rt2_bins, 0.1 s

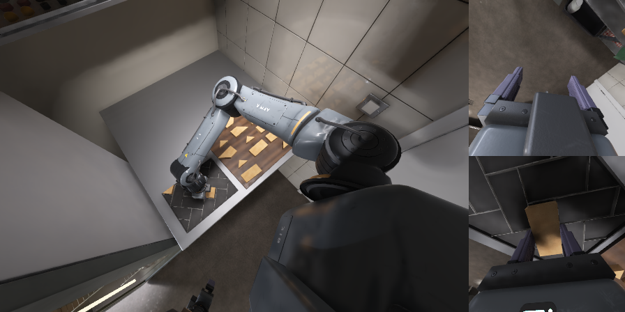R 384 -115 50, 0 0 -100, 35 -94 0, 51. L 170 250 37, 0 0 -100, 0 -100 0, 94. Base. Head -64 67. Camera 185 -52 841, 17 -35 -92, -90 -43 0

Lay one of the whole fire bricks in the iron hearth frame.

0 128 128 124 128 128 128 140 128 128 128 128 128 128 0 128 128 128 128 128
